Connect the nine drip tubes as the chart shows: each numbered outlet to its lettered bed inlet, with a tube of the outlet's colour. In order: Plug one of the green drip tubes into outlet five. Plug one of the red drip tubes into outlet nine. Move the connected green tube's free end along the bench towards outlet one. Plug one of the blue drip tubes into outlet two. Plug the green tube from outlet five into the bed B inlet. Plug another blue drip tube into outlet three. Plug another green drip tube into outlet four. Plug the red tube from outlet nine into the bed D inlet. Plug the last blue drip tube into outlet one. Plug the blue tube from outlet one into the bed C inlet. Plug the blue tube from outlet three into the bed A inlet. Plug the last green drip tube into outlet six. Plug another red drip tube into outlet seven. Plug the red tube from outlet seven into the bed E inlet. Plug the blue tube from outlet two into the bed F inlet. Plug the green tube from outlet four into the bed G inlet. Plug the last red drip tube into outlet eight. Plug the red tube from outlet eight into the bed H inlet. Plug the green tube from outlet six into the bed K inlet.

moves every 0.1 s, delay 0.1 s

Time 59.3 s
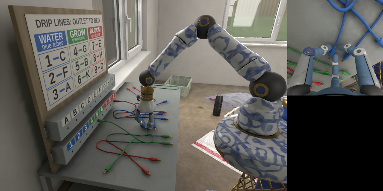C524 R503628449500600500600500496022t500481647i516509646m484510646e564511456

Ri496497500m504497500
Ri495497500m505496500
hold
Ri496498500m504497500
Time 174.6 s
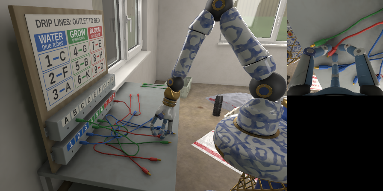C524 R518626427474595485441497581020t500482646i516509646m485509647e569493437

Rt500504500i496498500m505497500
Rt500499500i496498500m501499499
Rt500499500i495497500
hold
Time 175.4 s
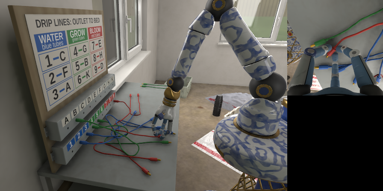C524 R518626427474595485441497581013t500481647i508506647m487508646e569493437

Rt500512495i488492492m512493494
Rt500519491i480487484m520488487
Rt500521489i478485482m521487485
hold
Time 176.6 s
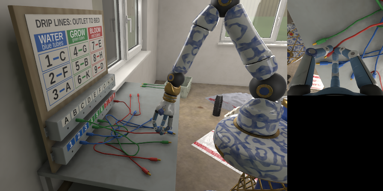C524 R518620427474595485441497581004t500485646i503504645m492505644e572489433

hold
hold
R501495501
R501490501
R501486500500499500500
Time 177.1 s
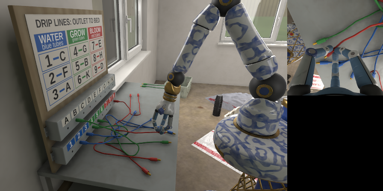C524 R518618427474595485441497581004t500485646i503504645m492505644e574487432

R499486500500498500500
R498486500501496501500
R497485500502493501500
R497485499503491501500
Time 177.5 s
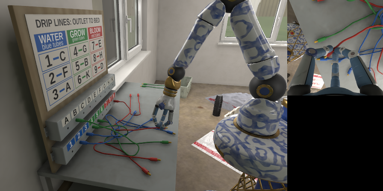C524 R518612427474595484437496578004t500485646i503504645m492505644e578484428

R497485499503490501500
R497485499504489500500
R497484500504488500500
R496483499504487501500
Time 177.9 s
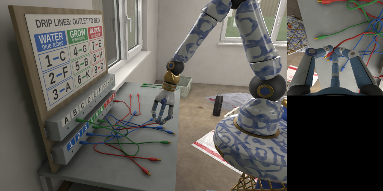C524 R516606427476596486426491567004t500485646i503504645m492505644e581482423

R496484499504486501500
R494484499505485501500
R493484499505484501500
R492484499505483501500
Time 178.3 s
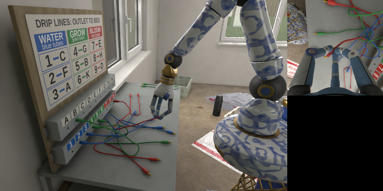C524 R514599427477597487414486548004t500485646i503504645m492505644e584480421

R490484499505482501500
R489484498505481501500
R488485497506480501500
R486486497506479501500
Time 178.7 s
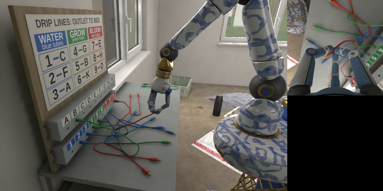C524 R510592426479597489404482522004t500485646i503504645m492505644e584479419

R484487497506478501500
R482488498506476501500
R481489497506475501500
R481490497506475500500
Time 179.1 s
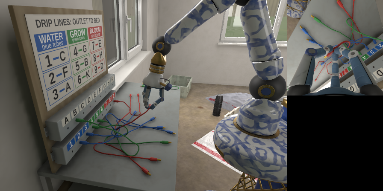C524 R503586425481598491403480487004t500485646i503504645m492505644e581481420

R480491497507474500500
R479491496507474501500
R478490496506473500500t500519489i480486482m520488485
R477490496506472500500t500520489i479485482
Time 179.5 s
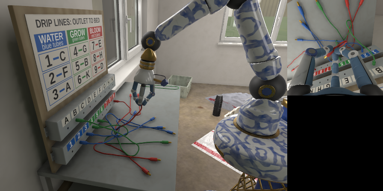C524 R494582424484599494416484449004t500485646i503504645m492505644e575484422

R476490497506471500500
R475489496506470499500
R473488496506470499500
R471488496506470499500
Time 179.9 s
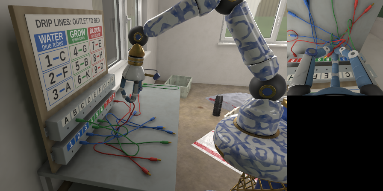C524 R484578422488599497446491416004t500486646i503505645m492505644e566489424

R469490496506470499500
R468497497505472499500
R468505499504475499500
R472512502503482499500
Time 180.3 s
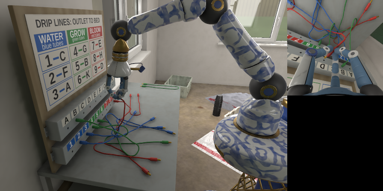C524 R470575421491600501486499401004t500486646i503505645m492506644e554499425

R476517503502488500500
R478523504
R479526504
R483523503
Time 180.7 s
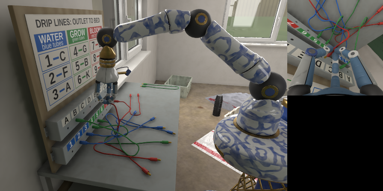C524 R460583423492600501501501400004t500486646i503505645m492506644e544511425

R489517502
R495509501m521487484
hold
hold
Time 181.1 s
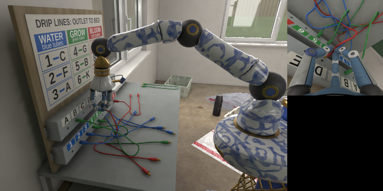C524 R456589423492600502501502400004t500486646i503505645m492506644e541515425

hold
hold
R496498501500497499500
R494496502500496499500
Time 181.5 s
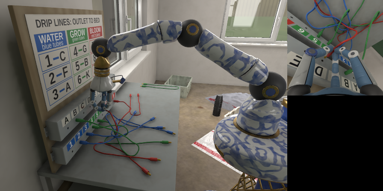C524 R455589424492600501502502400004t500486646i503505645m492506644e541516425

R493498501500497499500
R495499501
R495501501
R495502501
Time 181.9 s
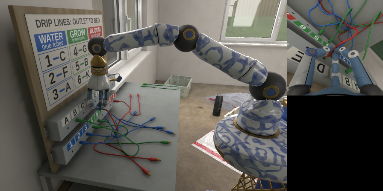C524 R453589424493600501505502400004t500486646i503505645m492506644e538520424

R496500501
R497498501500500501500
hold
hold
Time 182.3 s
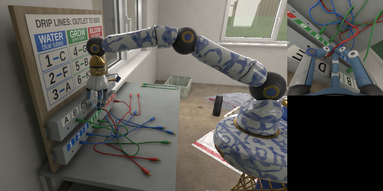C524 R452589424492600501505502400004t500486646i503505645m492506644e537521424

hold
R498498500501500501500t500521488i477484480m522486483
R497497501501500502500i477484479m522486482
R496497501501500503500
R495497501501500505500i477483479
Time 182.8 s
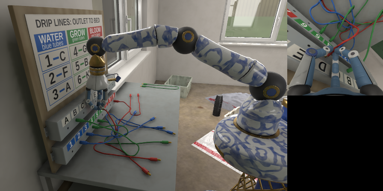C524 R451588424491600502505502400003t500486645i503505645m493506644e538520423

R494497501501500507500
R494498501501500509500t500518490i478484481m521486484
R495500500502500509500t500515492i480485483m519487486
R495501500502500509500t500514493i481486484m517489488
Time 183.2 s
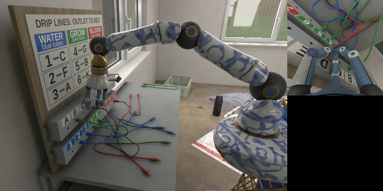C524 R450587425481598504504505400001t500488644i504505645m493504644e542513425

Rt500515491i479486482m517490487
Rt500516491i477485481m517490487
Rt500517490i476485480m518490486
Rt500518489i475484478m518490485
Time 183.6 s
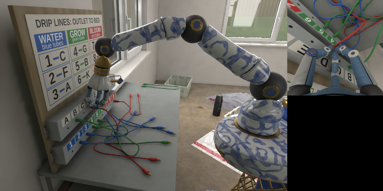C524 R449587425476597505503506400000t500488645i505505646m495503643e544511425

R495501501500499502500i474484477m519489484
R494501500501499505500t500519488
R493501500502500508500i474482477m517492487
R494501500501500507500t500517490
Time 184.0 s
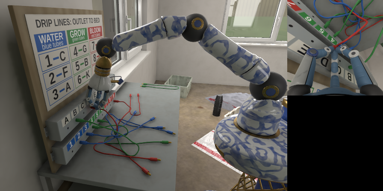C524 R449587424471595506503508400000t500490643i507506647m498500641e546509425

Ri472482476m516492487
R494502502
hold
hold
R497502501
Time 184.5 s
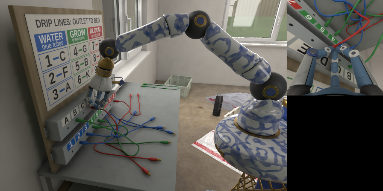C524 R449587424469595506504508400000t500490644i507506647m498500641e546508425

R500502500i472482476
Rt500511494i480487484m510496493
Rt500500499i497496495m498503502
Rt500493503i509502500m489509506
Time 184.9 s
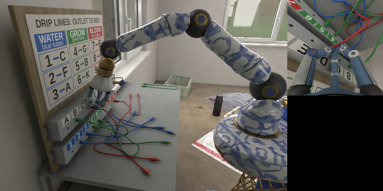C524 R449587424468595506503508400000t500490644i506506646m497500641e547506425

Rt500492503i510503501m488509506
hold
Rt500495502
hold
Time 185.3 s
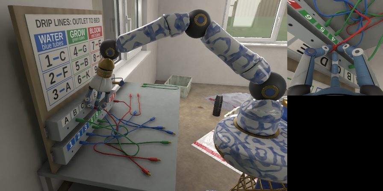C524 R449587424468595506503508400019t500482647i515509647m485508647e547507425

R501500500501499501500
R505501501503496505500t500500499
R511501501506492509500t500501499
R514501501507490511500
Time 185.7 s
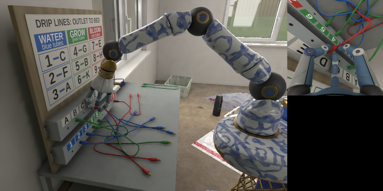C524 R451588425461592509509513401020t500481647i514509647m485509647e551502425

R513502501506491510500t500501500
R508501501504494506500e512489501
Ri502499500
hold
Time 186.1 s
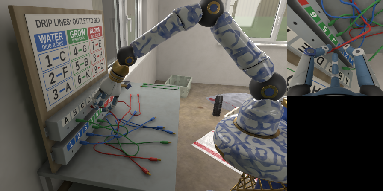C524 R454588425451587510516520403019t500482647i515509647m485509647e557497425

hold
Ri502500500
R500501501t500505500i496497500m505497500
R500502502
R499502502t500505500m505497500
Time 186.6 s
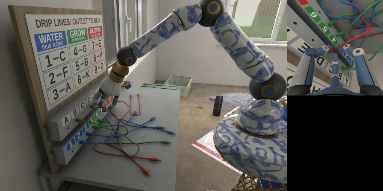C524 R454588425452587510516520403014t500485647i513508647m488507647e556497425

Rt500501499i498499499m502499499
R498500500t500510496i487492493m513493493
R496500499t500515492i481488488m519489488
R494500499t500512495i486491492m513492492
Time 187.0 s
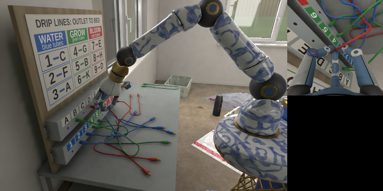C524 R453589425452587510516520403003t500489646i508506645m494505645e556498425

R492500498500500501500t500507497i492495496m507495496
R490500498t500504498i496497498m502497498
R489500498
R487500499
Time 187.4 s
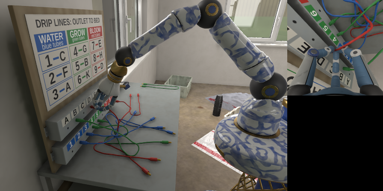C524 R452588425452587510516520403004t500490645i509508646m495506644e555499425

R486500499t500503499
R486501499t500503499i494493496m503494498
Rt500504499i492492496m503493498
Rt500505498i491492495m505493497
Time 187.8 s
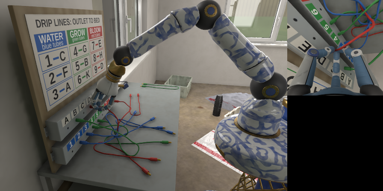C524 R451588425452587511515520403004t500490644i510508646m496507644e553500425

Rt500506498i490491494m505492496
R490501498t500507497i489491493m506492495
R493501497t500508497i488491493m507491495
R498501496t500508496i487490492m508490494
R500501496t500507497i489491493m507492495
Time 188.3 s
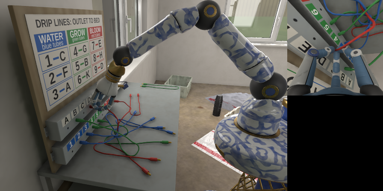C524 R451588425452587511515521403003t500490645i509507646m496506644e554499425

Rt500501499i497496497m499497499
Rt500494501i505501500m490502502
Rt500492501i508503501m488504502
Rt500492502i508503501m487505503
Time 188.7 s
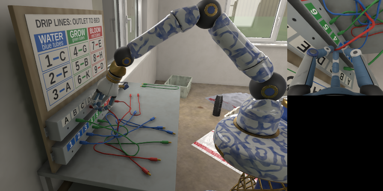C524 R451588424451587511515521403008t500487645i510508646m492506645e554498424

Rt500493502i507502501m493503501
Rt500494502i505502500m498501500
Rt500496501i504501500
hold
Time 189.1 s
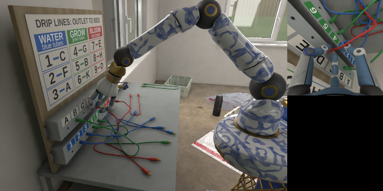C524 R451588424451587510516520403025t500479647i518510647m483509647e554499424

Rt500501500
Rt500503499
Ri500499500
Ri499499500
R503496499t500496500i504502500m496503500
R507489498t500495500
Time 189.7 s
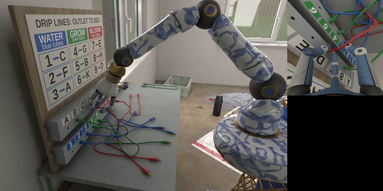C524 R451588424451587510516520403026t500479647i519511647m483510646e555498425

R513482498498503499500
R519478497494509498500t500499500i503502500
R523476495491515498500i501501500
R527476495489521497500i499500500
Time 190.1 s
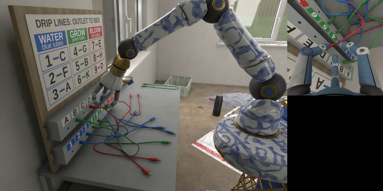C524 R459579422453588509504513401034t500475647i524513647m479512647e562492423

R527481498488523496500i498499500
R524490504488523496500i498499500
R521501511488524496500
R519511516487527496500
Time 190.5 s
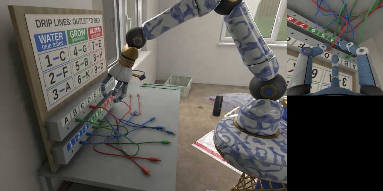C524 R469575424461592509470496405033t500476647i522512647m479512647e569487421

R519517520486531495500
R520519522486534494500
R520519522487535494500
R519518521488535494500
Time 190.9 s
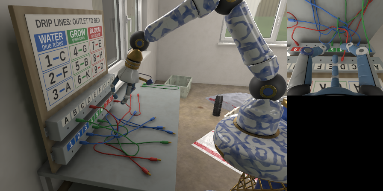C524 R478583433471596506428482433033t500476647i522512647m479512647e569487423

R519517522489536493500
R520518522490536493500
R520519522492536493500
R521519523493537493500
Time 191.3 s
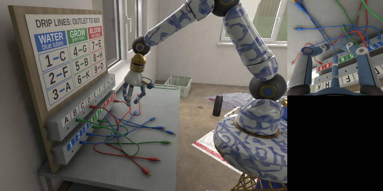C524 R487591442483598503403484482033t500476647i521512647m479512647e567489425

R521520524494537493500
R523521525495537493500
R523522526496534493500
R523521525497530494500
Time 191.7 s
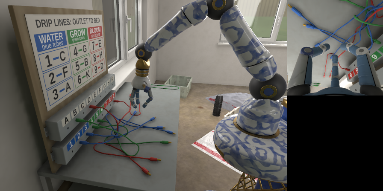C524 R497600452494600501407494536033t500476647i521512647m479512647e563492427

R521520524498523495500
R520518521499515496500e498507512
R519518520500508498500e501505514
R520519521
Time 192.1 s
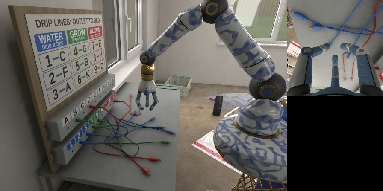C524 R506608462500600500419500559033t500476647i521512647m479512647e562495432

R516519517
R509518510
R503513504
hold
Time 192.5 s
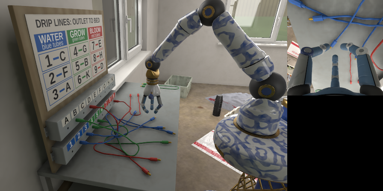C524 R511616467500600500419500559033t500476647i521512647m479512647e561497437

R500501500
hold
hold
R499507500
R498516501
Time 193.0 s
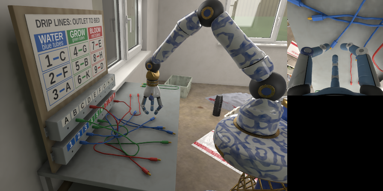C524 R511617467500600500419500559033t500476647i521512647m479512647e561498437

R498522502500501500500
R498522502
R499519500500501500500
R500515500
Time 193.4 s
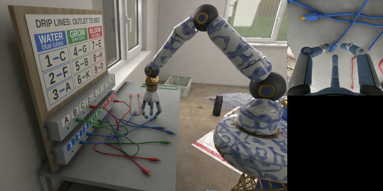C524 R510626468500600500420500560033t500476647i521512647m479512647e556504439

R501508500
R501504500
Rt500505500i496498500m503498500
hold
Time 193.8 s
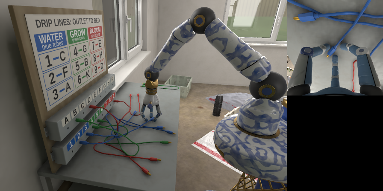C524 R510628468500600500420500560032t500476647i521512646m479512646e556504440

hold
Rt500505500i496498500m503498500
Rt500505500i496498500m503498500
Rt500505500i496498500m503498500
